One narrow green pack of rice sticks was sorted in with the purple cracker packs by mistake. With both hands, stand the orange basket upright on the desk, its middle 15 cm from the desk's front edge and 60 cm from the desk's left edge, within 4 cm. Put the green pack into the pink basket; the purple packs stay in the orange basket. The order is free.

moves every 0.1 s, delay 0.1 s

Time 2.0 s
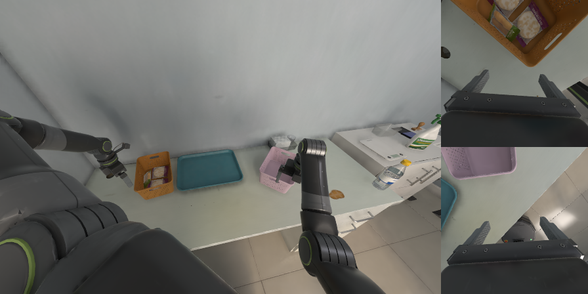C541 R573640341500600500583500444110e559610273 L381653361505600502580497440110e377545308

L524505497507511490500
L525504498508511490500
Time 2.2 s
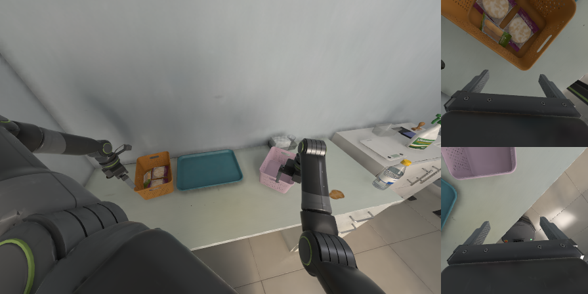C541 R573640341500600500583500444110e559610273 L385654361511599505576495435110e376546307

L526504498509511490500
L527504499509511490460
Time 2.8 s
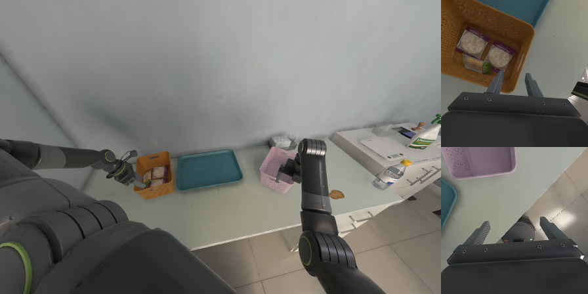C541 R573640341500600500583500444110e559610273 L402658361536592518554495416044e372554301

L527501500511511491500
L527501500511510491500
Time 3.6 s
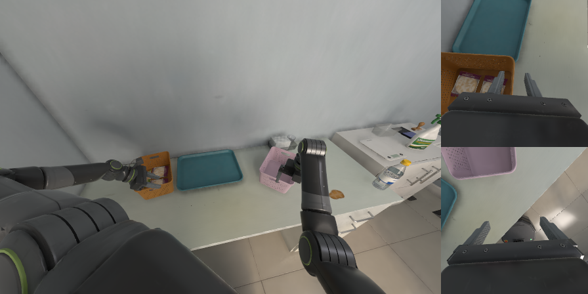C541 R573640341500600500583500444110e559610273 L420659363559576528534509406044e369571293

hold
L499500498
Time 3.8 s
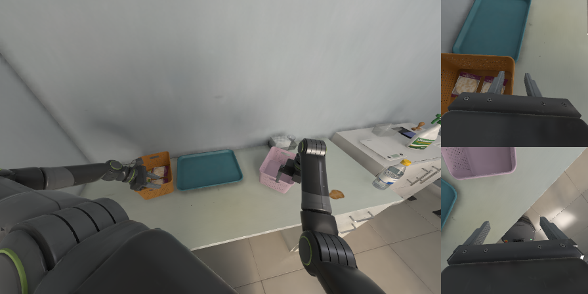C541 R573640341500600500583500444110e559610273 L420659363559576528533509406044e369572293

L497508500
L496516501500501500500
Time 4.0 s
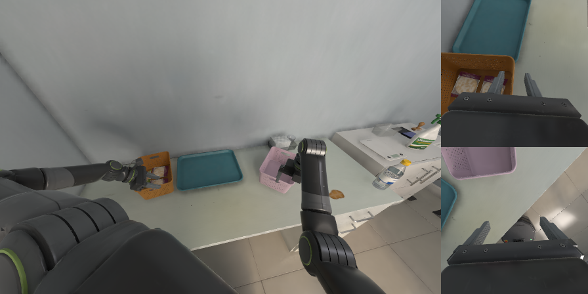C541 R573640341500600500583500444110e559610273 L420660363559576528533509406044e369572292

L497520500
L499519499
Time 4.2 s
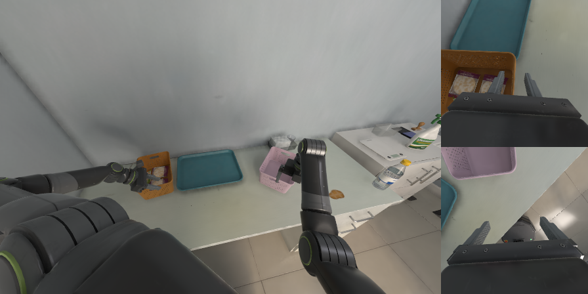C541 R573640341500600500583500444110e559610273 L419665364559576528533509406044e370578291

L500518498
L500517498
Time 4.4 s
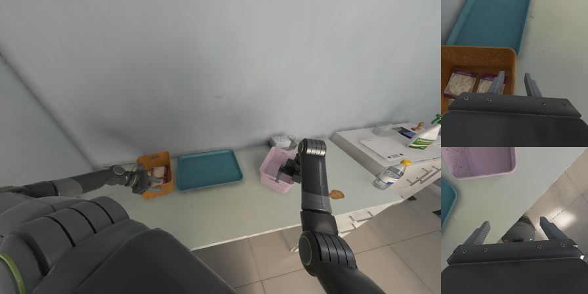C541 R573640341500600500583500444110e559610273 L419669364559576528533509406044e371585289

L500510499
hold
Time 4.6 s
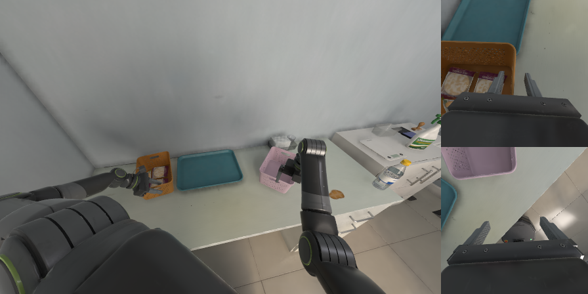C541 R573640341500600500583500444110e559610273 L419673364559575528533509406044e373591288

hold
hold
hold
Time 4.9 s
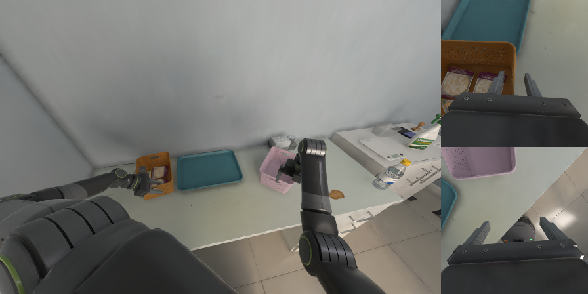C541 R573640341500600500583500444110e559610273 L419673364559576528533509406044e373591288

L500498498
L500497498
L500497498
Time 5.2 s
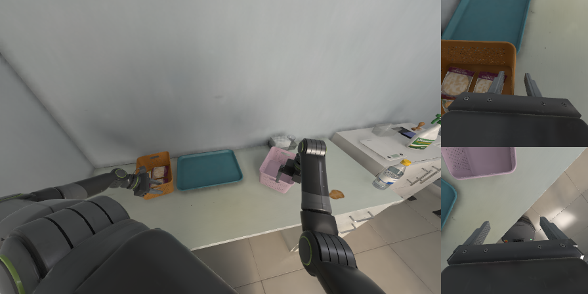C541 R573640341500600500583500444110e559610273 L419673364559576528533509406044e373591288

L500498498
hold
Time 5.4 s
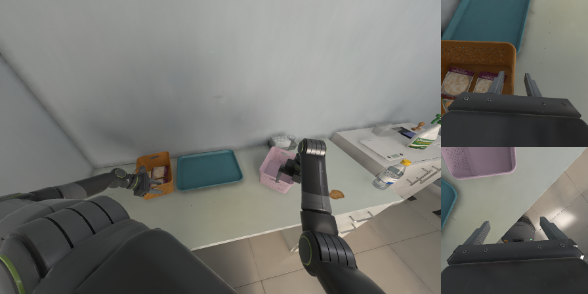C541 R573640341500600500583500444110e559610273 L419673363559576528533509406044e373590288

hold
R500499498500500500460 L500499499500500500460
R500499498500500500460 L500499499500500500460
R500499498500500500460 L500499498500500500460
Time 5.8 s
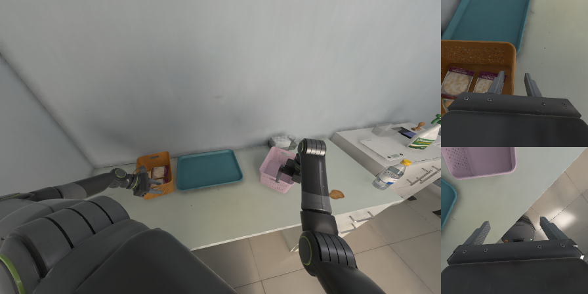C541 R573640341500600500583500444110e559610273 L419673363559576528533509406044e373590288

hold
L500498499500500500465
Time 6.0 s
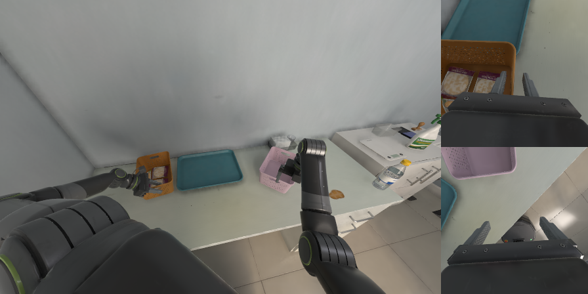C541 R573640341500600500583500444102e559610273 L419673363559576528533509406028e373590288

R500499499501500500460
R500500499501500500464
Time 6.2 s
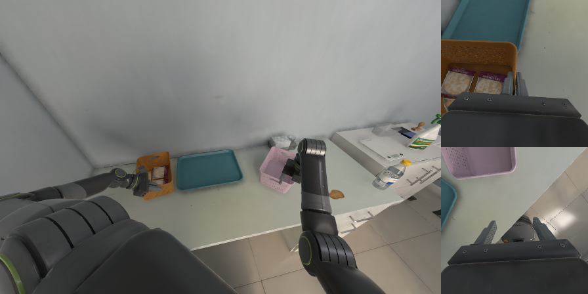C541 R573640341500600500583500444066e559610273 L419673363559576528533509406005e373590288

R500500498500500500500
hold
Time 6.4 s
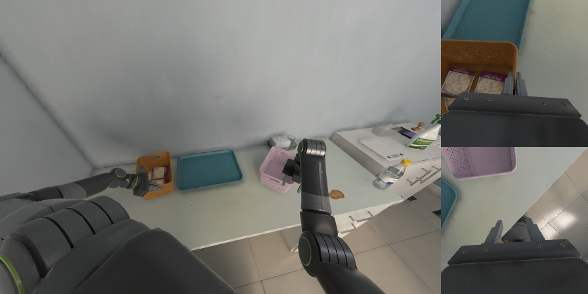C541 R573640341500600500583500444045e559610273 L419673363559576528533509406005e373590288

hold
L501498493499501500500
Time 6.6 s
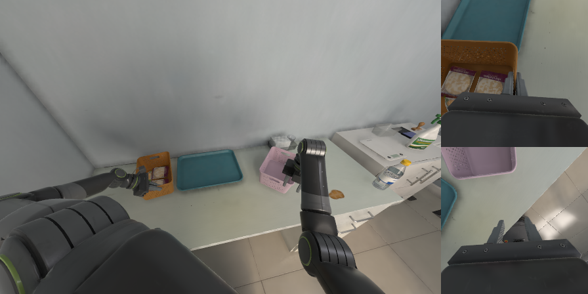C541 R573640341500600500583500444044e559610273 L419673363559576528533509406005e373590288

L502496483498502500500
L504494471498503499500
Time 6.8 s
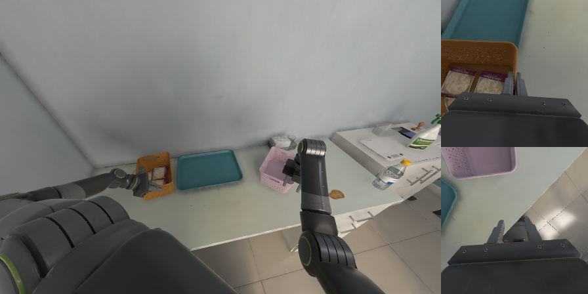C541 R573640341500600500583500444044e559610273 L419672360560576527532508405005e372588287

L505496459498504499500
L507498452499504500500
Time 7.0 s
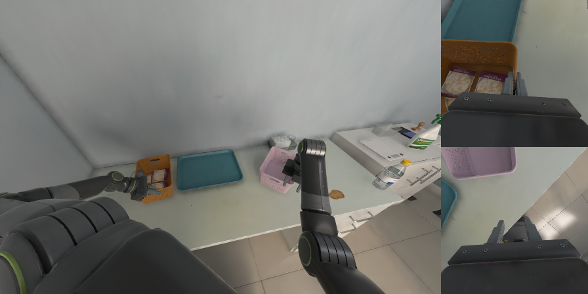C541 R573640341500600500583500444044e559610273 L420671352561576524529507405005e369584283

L507499449499505500500
L507499448499505500500
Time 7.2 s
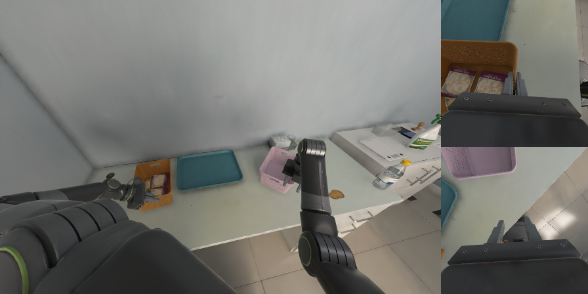C541 R573640341500600500583500444044e559610273 L421671344561576523527508404005e368581281

R501499499 L507499448499505500500
R500500500501498501500 L507499448499505500500
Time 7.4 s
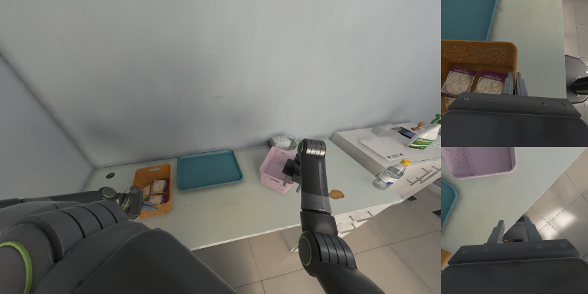C541 R573640341500600500583500444044e559610273 L423671330562576521523508403005e366576274

R498503502504494502500 L508499448499505500500
R497506503507490502500 L510499448499506500500
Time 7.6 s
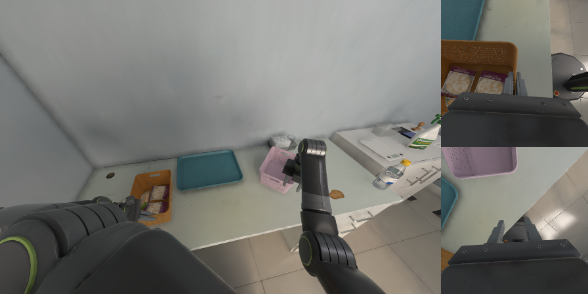C541 R573640341499600501584501446044e559610273 L424671321562576519520508402005e365575271

R495508505508486503500 L513499449499507500500
R494509506509485504500 L519499452499509500500
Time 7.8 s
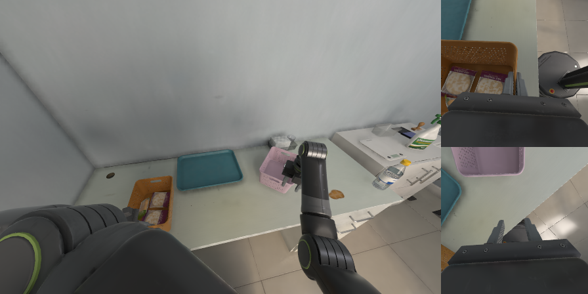C541 R572642343497600507589506454044e558612272 L427671310563576516515508402005e364574265

R495509506510485504500 L528499457499511500500
R495509506510484504500 L537500466499513500500
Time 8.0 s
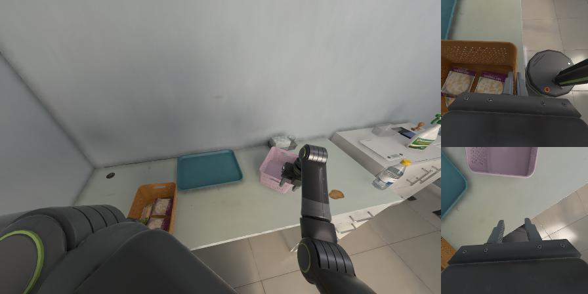C541 R571644344493599513593511465044e558614271 L431671300564576511508508401005e365575258

R495509507510484504500 L545500478499515500500
R494509507509484504500 L549499491499515500500
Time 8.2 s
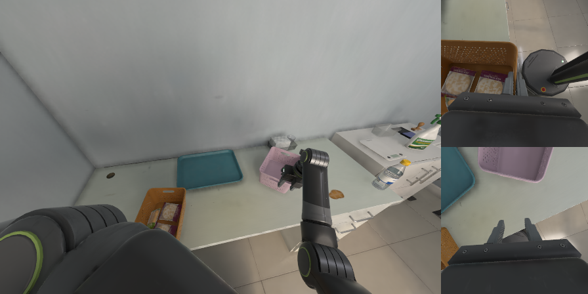C541 R569646346488597519596516478044e558616269 L440672294565576505498508400005e367580251

R494509506509484504500 L549499502499515500500
R494509506510485504500 L548499508500515500500
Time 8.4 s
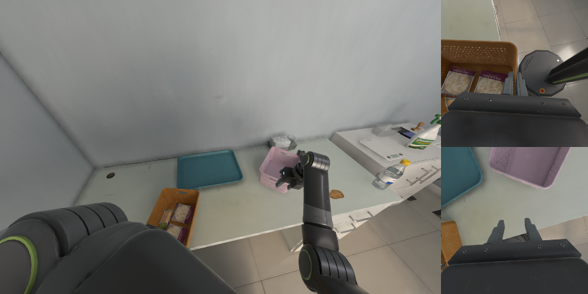C541 R568649349481595525598521495044e559618267 L454671293565576495484507402005e373597249

R494508505510485504500 L548499511500514500500
R494507505510484504500 L548499512500513500500
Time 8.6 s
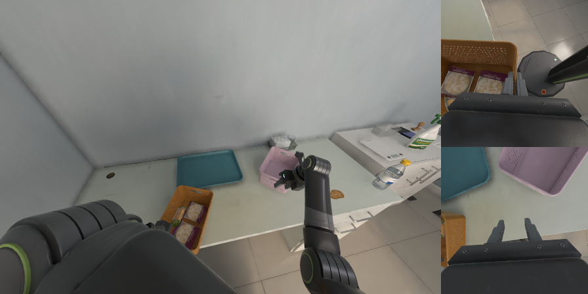C541 R566651350475592529597524508044e560619266 L464671296564576488473507404005e381610251

R494508504509484504500 L548499513500514500500
R494508504509485505500 L547499513500514500500
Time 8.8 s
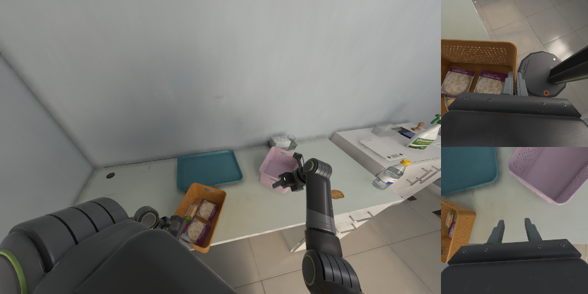C541 R565653351470590532595525519044e561619265 L472671298563576483466507406005e386617252

R494507504510485505500 L546499514500513500500
R494506504510484504500 L546499514500513500500
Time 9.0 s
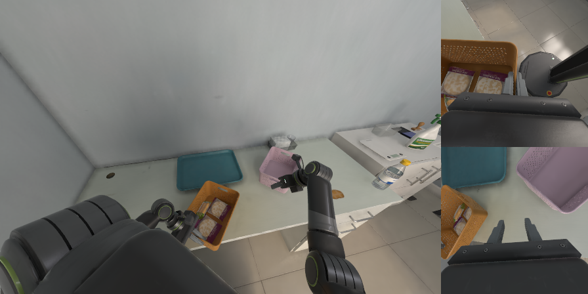C541 R563655352461585535590527535044e563620264 L485671302560576475454507412005e405634259

R495506503509484504500 L546499514500513500500
R495506503509485504500 L545499515500513500500
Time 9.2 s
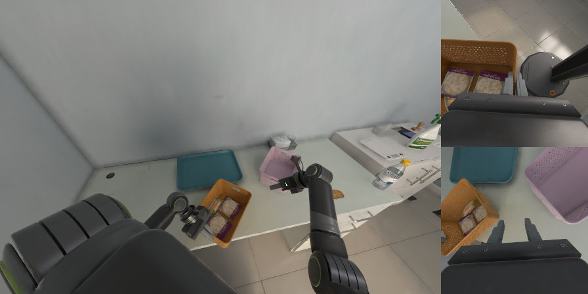C541 R562656353456583535586527544044e564620264 L493671304558576470447507415005e412638262

R494506503510485504500 L543499515500512500500
R495505503509486504500 L538500513501511500500
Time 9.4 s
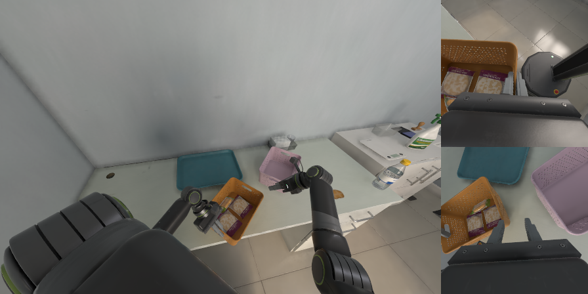C541 R561658354449579535579526556044e566619265 L502671308555576464439507421005e426643268

R496503501507488503500 L529502509501508499500
R497501500506491502500 L518503505501505499500
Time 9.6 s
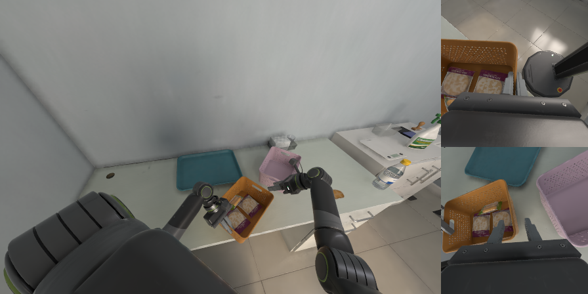C541 R559659355444575534572524565044e568617265 L510672310552576460433508426005e438646273

hold
hold
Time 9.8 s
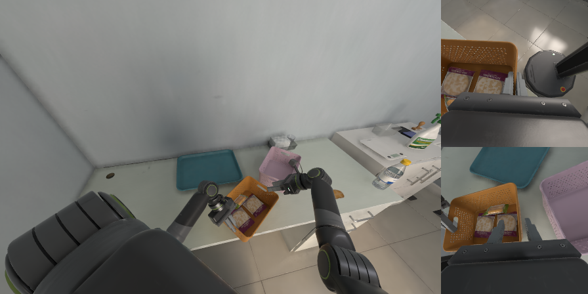C541 R559660355441573534568522570044e569616266 L513672311551576460431509428005e443646275

hold
L500500499
